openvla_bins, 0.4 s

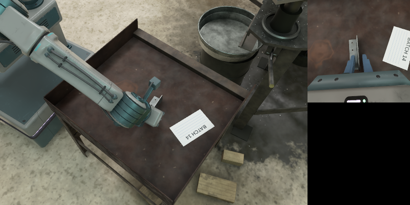R -7 29 819, 24 5 97, 86 45 -24, 21. Camera 747, 1 -51 -86

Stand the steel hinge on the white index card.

125 133 125 165 154 113 48
